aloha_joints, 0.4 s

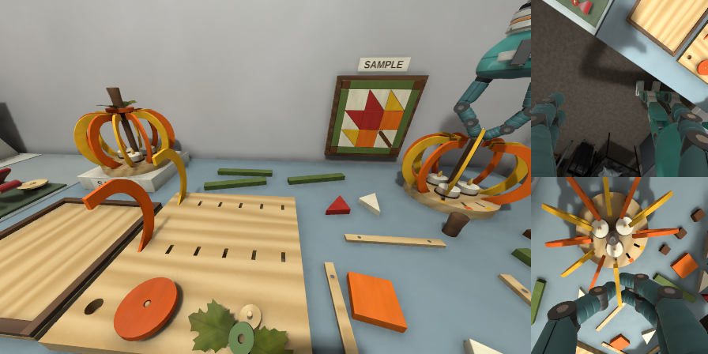R joints 69 115 -75 103 110 -76 170, 315 -548 153, -6 3 -100, -97 -23 5, 0, tips 0 -10 145, 12 6 146, -12 7 146. L joints 107 110 -71 124 -61 101 -49, 299 371 316, 0 0 -100, 0 -100 0, 126, tips 0 75 145, 12 -74 147, -12 -74 147. Torso joints 476. Base. Head -25 29. Camera 190 -39 236, 79 -37 -48, -43 -90 0
[1.866, 1.921, -1.233, 2.161, -1.065, 1.766, -0.856, 1.00, 0.000, 0.075, 0.145, 0.012, -0.074, 0.147, -0.012, -0.074, 0.147, 1.201, 2.001, -1.304, 1.790, 1.922, -1.325, 2.963, 0.00, 0.000, -0.010, 0.145, 0.012, 0.006, 0.146, -0.012, 0.007, 0.146, 0.476, 0.000, 0.000, 0.000, -0.441, 0.499]

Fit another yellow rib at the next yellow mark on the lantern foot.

[1.866, 1.921, -1.233, 2.161, -1.065, 1.766, -0.856, 1.00, 0.000, 0.075, 0.145, 0.012, -0.074, 0.147, -0.012, -0.074, 0.147, 1.180, 1.989, -1.319, 1.794, 1.911, -1.286, 2.963, 0.00, 0.000, 0.004, 0.138, 0.012, -0.007, 0.140, -0.012, -0.004, 0.141, 0.476, 0.000, 0.000, 0.000, -0.441, 0.499]
